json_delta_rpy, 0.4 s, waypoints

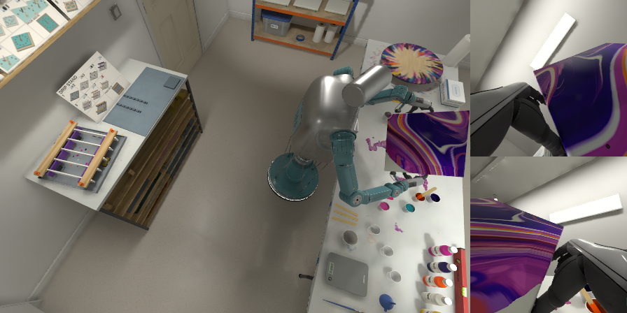R 606 -144 156, 41 81 -42, 85 -17 50, 63, tips 16 -8 123, 16 96 126, 6 43 74. L 554 162 340, 53 10 -84, -84 15 -52, 73, tips 15 19 119, 15 -96 126, 6 -43 74. Base. Camera -312 -871 1430, -12 43 -89, 98 22 -3

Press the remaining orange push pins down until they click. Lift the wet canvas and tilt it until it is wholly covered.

{"right": {"position": {"x": -1.0, "y": 5.6, "z": 5.6}, "rotation": {"roll": 0.0, "pitch": -0.6, "yaw": 0.6}, "thumb": {"thumb_x": 3.7, "thumb_y": 0.2, "thumb_z": 0.1}, "index": {"index_x": 4.0, "index_y": -0.6, "index_z": -0.1}, "middle": {"middle_x": 0.0, "middle_y": 0.1, "middle_z": 0.0}}, "left": {"position": {"x": -1.3, "y": -4.7, "z": -1.9}, "rotation": {"roll": 0.3, "pitch": 0.3, "yaw": -0.6}, "grip": 0.74, "thumb": {"thumb_x": 3.4, "thumb_y": -1.0, "thumb_z": 0.4}, "index": {"index_x": 3.0, "index_y": 2.6, "index_z": 0.3}, "middle": {"middle_x": 0.0, "middle_y": -0.1, "middle_z": 0.0}}, "base": {"forward": -0.6, "left": -0.1, "turn_left": 0.0}}
